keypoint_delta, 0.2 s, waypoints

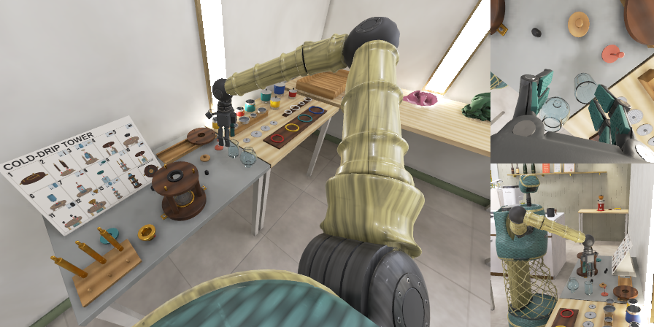R -87 528 740, 0 100 0, 22 0 97, 73. Camera 671, 0 68 73, 100 0 0

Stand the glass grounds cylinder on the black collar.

R518512529499500497503499506
